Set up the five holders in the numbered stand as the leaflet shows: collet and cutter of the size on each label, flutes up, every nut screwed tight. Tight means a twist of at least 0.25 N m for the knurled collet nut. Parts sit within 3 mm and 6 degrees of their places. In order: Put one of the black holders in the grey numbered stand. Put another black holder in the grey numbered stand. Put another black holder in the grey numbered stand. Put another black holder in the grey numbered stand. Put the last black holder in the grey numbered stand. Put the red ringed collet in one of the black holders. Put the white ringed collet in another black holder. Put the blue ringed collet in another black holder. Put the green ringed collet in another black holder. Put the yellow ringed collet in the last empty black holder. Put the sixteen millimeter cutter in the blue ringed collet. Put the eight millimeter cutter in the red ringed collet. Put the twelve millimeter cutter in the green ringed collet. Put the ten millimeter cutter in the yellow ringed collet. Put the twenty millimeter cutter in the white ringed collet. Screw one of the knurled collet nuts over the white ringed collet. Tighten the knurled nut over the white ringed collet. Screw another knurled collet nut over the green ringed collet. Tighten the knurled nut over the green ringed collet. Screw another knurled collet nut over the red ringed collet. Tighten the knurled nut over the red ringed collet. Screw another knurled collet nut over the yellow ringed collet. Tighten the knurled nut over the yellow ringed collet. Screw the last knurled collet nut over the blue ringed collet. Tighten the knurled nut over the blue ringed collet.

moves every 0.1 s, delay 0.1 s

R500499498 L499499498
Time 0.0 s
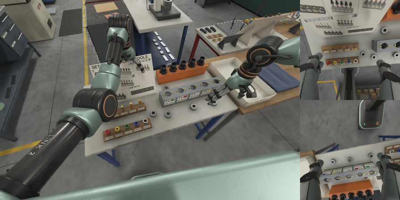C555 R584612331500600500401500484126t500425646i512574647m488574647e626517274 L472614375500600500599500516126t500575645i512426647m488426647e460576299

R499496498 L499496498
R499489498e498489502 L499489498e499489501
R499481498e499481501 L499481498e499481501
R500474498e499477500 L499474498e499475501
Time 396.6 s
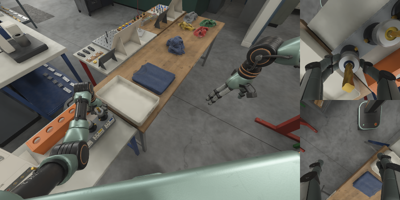C555 R584612332500600500401500484126t500425646i512574647m488574647e626517274 L419677350501600500401501489041t500528645i512471646m488471646e431615271

L500499500500548500500
L500499500500543500500
L500499500500537500500
L500499499500532500500
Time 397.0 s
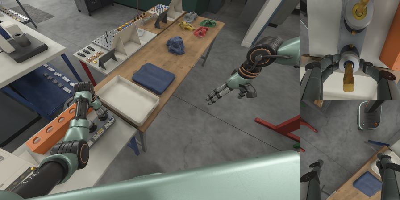C555 R584612332500600500401500484126t500425646i512574647m488574647e626517274 L419677350500600500415501552040t500528645i512471646m488471646e432615272

L500499499500527500500
L500499499500520500500
L500499499501512500500
hold
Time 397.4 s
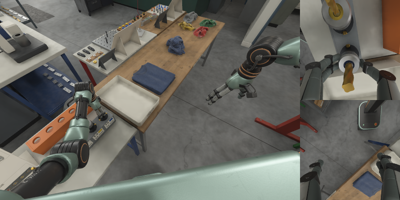C555 R584612332500600500401500484126t500425646i512574647m488574647e626517274 L419677350501600499437501577040t500528645i512471646m488471646e432614272

hold
Lt500479493i500518495m500517495
Lt500493498i500506499m500506499
L500498499t500501500i500499500m500499500
Lt500502500i500498500m500498500
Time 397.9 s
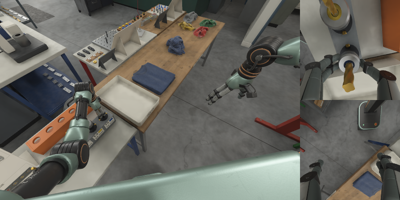C555 R584612332500600500401500484126t500425646i512574647m488574647e626517274 L419677350501600500438501578042t500529645i512470646m488471646e432615272

Lt500503500i500497500m500497500
Lt500503500i500497500m500496500
L499499498t500504500i500496500m500496500
Li500498500
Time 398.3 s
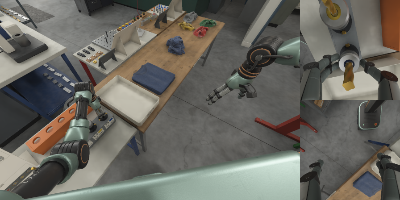C555 R584612332500600500401500484126t500425646i512574647m488574647e626517274 L419676350500600500438500579049t500533645i512466646m488467646e432615272

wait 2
L499499499
hold
L499497499t500505500i500496500m500496500
L499491498t500509500i500492500m500492500
L499482498
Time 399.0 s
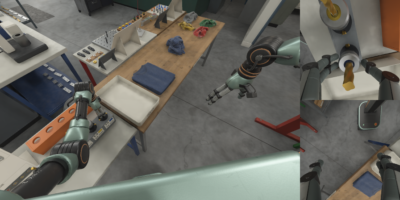C555 R584612332500600500401500484126t500425646i512574647m488574647e626517274 L419676350500600500438500579055t500536645i512464646m488464646e432615271

L499470498
L499461497
L499456495
L498457493499500500500
